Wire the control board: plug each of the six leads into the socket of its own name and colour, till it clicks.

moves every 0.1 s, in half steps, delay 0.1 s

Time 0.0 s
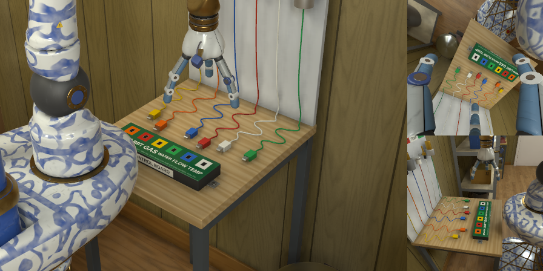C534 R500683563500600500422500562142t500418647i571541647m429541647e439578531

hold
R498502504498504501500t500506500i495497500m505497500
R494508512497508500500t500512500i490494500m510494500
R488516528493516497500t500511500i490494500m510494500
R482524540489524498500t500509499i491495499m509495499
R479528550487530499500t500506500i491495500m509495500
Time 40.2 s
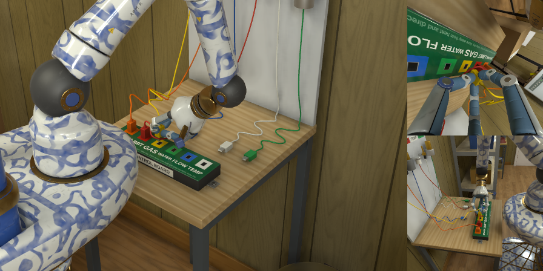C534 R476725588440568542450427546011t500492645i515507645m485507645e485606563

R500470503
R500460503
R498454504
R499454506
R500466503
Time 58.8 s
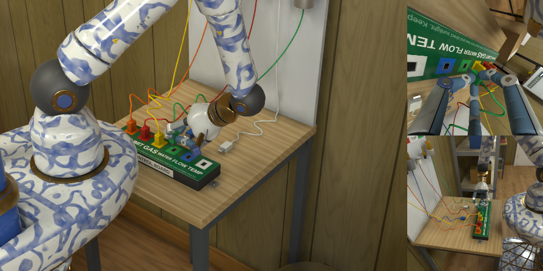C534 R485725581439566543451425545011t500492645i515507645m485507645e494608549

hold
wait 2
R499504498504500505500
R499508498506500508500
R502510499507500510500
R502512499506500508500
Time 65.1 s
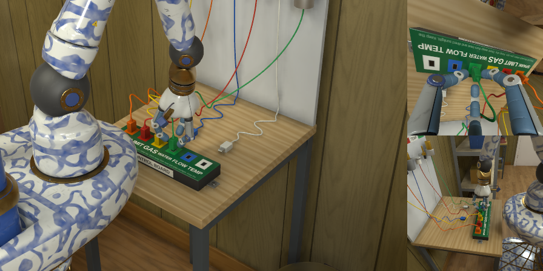C534 R483725581489598516443481580028t500478647i519511647m481511647e466589553

R498492501494514499500
hold
hold
hold
hold
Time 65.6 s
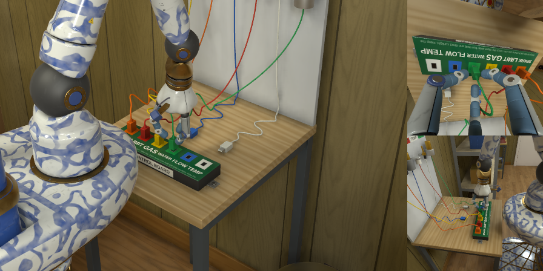C534 R483724581491599513450484585028t500478647i519511647m481511647e462587554

R500498500499504498500t500505500i496498500m504498500
R500498500496510498500
R497498502492518496500t500505500i496497500m504498500
R498498504489526495500t500505500i495497500m504498500
R496498505488532494500t500505500m504498500
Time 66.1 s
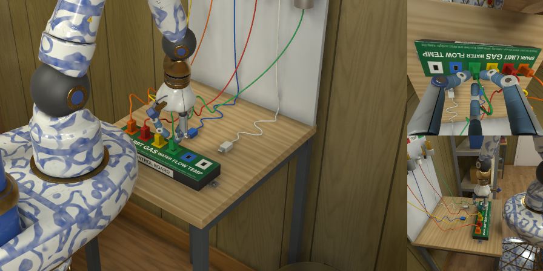C534 R483723581495599509461490592018t500484647i515508647m485509647e458587557

R496500505488534494500t500505500i495497500m504497500
R495500504488530494500t500505500i495497500m505497500
R497502502489528495500t500502500i498499500m503499500
R498506501492520496500t500505498i494497497m506497497
R498512501496512498500t500501500i499499500m502499500
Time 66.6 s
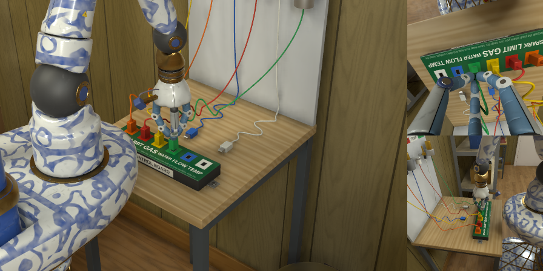C534 R482724582501600500486500599004t500490646i509505646m491506646e450588565

R498514501
R500518500i500501501
R500522500
R500524500
R500520500t500498501m501501501
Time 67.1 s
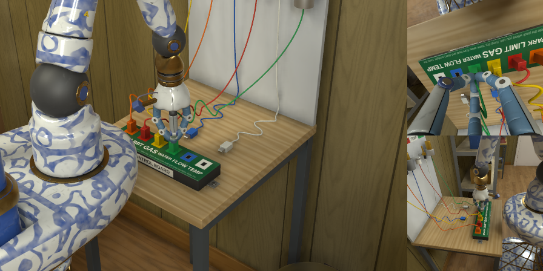C534 R482726582501600500489500599002t500492646i508504646m491504646e452589567

R500522500i500502501
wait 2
R498516501t500490502i506506502m495505502
R498508501497500500500t500483501i512510501m488509501
R498492501496502501500t500479501i516513501m485511501
R497472502494506502500t500488500i516512502m484511502
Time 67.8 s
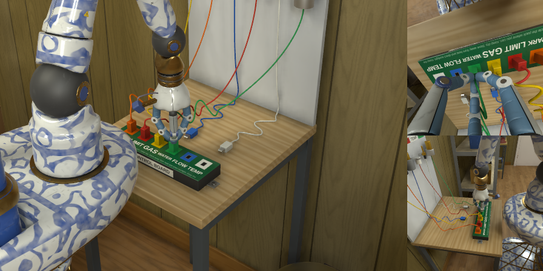C534 R482726582501600499489501599017t500480647i513508646m488507645e450589567

R495450506491514504500t500499500i505502501m493505501
R491440514485520503500t500504500i499497500m500499500
R486446525479526505500t500504500i496496500m503497500
R481456536476528508500m503497500
R481470548476530508500
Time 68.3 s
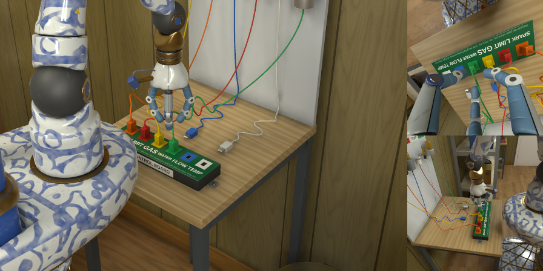C534 R480714585497599488504512599033t500476647i521512647m478513647e441587566

R482484557477530506500e481534563
R496496567477528506500
R512506575477526506500
R533516580482526506500
R545526583485524506500
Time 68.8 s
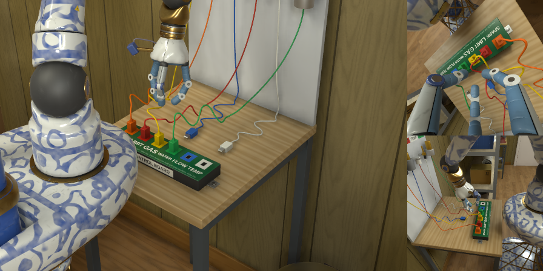C534 R479710603485593468530536589030t500477647i520511647m480511647e440601587

R546538573485522506500
R537550557486520505500
R523562535488520504500
R515572517488518504500
R516566501491514501500e526566526
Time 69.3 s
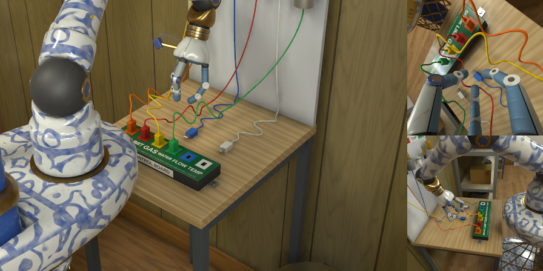C534 R487723618473587458545550574030t500477647i520511647m480511647e452625602

R520550490496510501500
R525530480498506501500
R528516477
R523508481
R515504487
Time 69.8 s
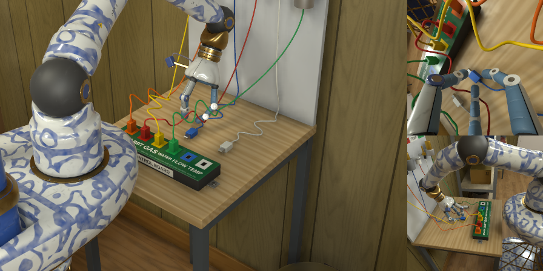C534 R493732614469585456549553569030t500477647i520511647m480511647e457632604

R507500493
hold
hold
hold
hold
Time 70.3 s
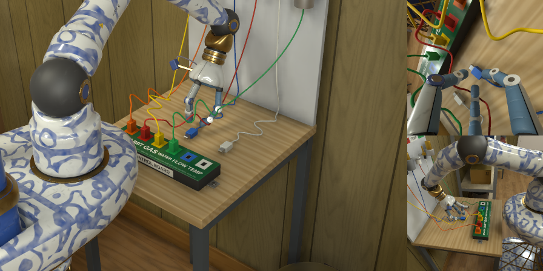C534 R495733613470585457549553570030t500477647i520511647m480511647e459632603

hold
R498504497
R495510494
R494516492
R494520492500498500500
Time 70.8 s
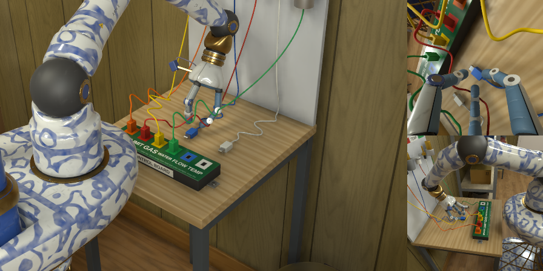C534 R494734612470585457549553570030t500477647i520511647m480511647e458633603

R496520495
R499516498
R499512498
R499508498m500500499
R499506498
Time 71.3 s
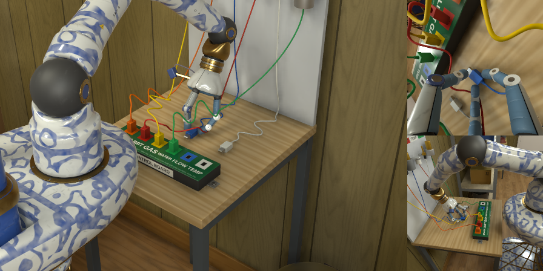C534 R494738611470585456548553570030t500477647i520511647m480512647e458634604

hold
hold
hold
Rt500511500i491494499m509495500
Ri485491492m515491493
Rt500509500i485491492m515491492
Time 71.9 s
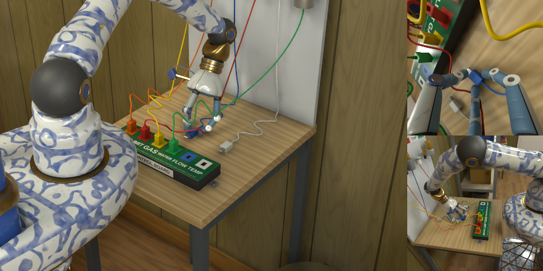C534 R494739611471585457548552570026t500479647i518510647m482511646e458634604

Ri484493491m515492491
Rt500503500i482497491m517495491
Rt500505499i481499491m518497491
Rt500506498
Rt500506497
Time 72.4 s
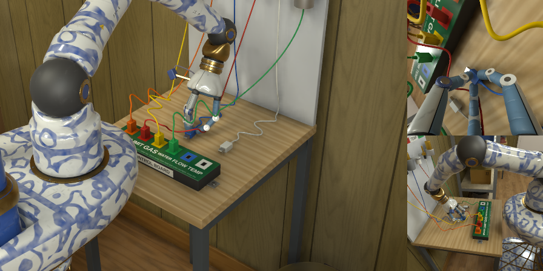C534 R494739611471585457548552570014t500488647i515505645m485506644e458634604

Rt500505497
hold
hold
R494494499504498502500
R490486500507494503500
R479476505512488503500
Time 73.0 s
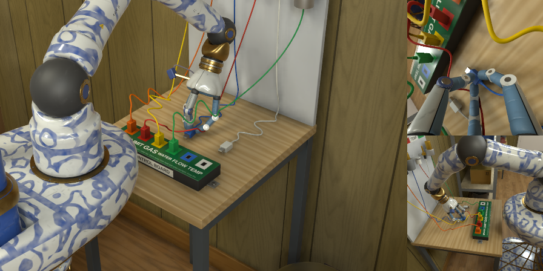C534 R493738611471586458547551572012t500491645i515506645m485506644e458633604

R470468509521484505500
R465456510524482505500
R467446509524482505500e472430468
R475432506524482505500e473426460
R484420499524482505500
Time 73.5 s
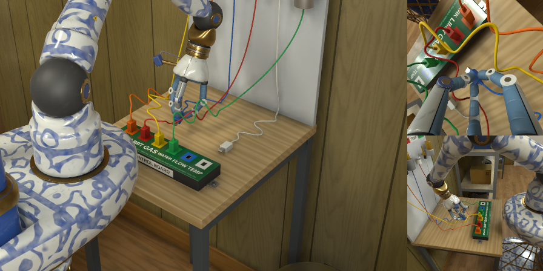C534 R484725614473592472531536588012t500491645i515506645m485506644e451614595

R493422490524480505500
R498432484524480505500
R503452473526480506500
R506472464527478507500
R507484455527478507500
